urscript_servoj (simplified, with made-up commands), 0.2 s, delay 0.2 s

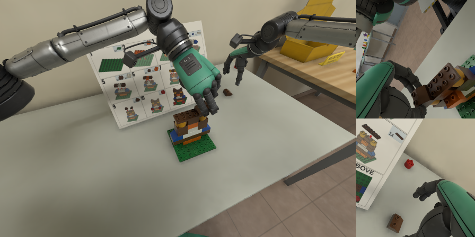R joints 120 31 -107 67 93 -49 17, 739 -136 90, 1 0 -100, 93 36 1, 78, tips 15 2 125, 24 93 126, 6 96 126, -10 40 66, -22 39 60. L joints 112 34 -83 93 133 -79 -100, 484 -12 146, 19 -36 -92, 87 50 -1, 29, tips 14 -24 124, 24 -68 125, 6 -68 125, -10 -43 55, -22 -42 50. Torso joints 116. Base. Head 8 30. Camera 221 12 382, 66 12 -74, 13 -99 -4
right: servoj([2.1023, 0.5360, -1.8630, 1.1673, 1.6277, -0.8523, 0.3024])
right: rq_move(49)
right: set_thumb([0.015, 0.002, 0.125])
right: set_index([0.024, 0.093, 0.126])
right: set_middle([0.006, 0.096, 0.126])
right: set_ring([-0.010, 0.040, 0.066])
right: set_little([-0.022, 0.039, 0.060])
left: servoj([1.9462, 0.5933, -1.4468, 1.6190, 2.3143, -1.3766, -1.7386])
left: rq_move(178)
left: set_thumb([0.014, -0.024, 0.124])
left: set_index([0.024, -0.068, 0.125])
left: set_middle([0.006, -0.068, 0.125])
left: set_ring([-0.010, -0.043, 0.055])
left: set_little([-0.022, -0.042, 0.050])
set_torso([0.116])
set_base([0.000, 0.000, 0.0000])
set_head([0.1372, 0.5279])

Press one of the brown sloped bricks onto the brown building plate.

right: servoj([2.0751, 0.5375, -1.8690, 1.1724, 1.6066, -0.8250, 0.3143])
right: rq_move(97)
right: set_thumb([0.015, 0.011, 0.125])
right: set_index([0.024, 0.084, 0.125])
right: set_middle([0.006, 0.085, 0.125])
right: set_little([-0.022, 0.038, 0.060])
left: servoj([1.9818, 0.5982, -1.4282, 1.6092, 2.3389, -1.4146, -1.7069])
left: rq_move(138)
left: set_thumb([0.014, -0.015, 0.124])
left: set_index([0.024, -0.077, 0.125])
left: set_middle([0.006, -0.077, 0.125])
left: set_ring([-0.010, -0.042, 0.057])
left: set_little([-0.022, -0.041, 0.052])
set_base([0.000, 0.000, -0.0001])
set_head([0.1356, 0.5279])
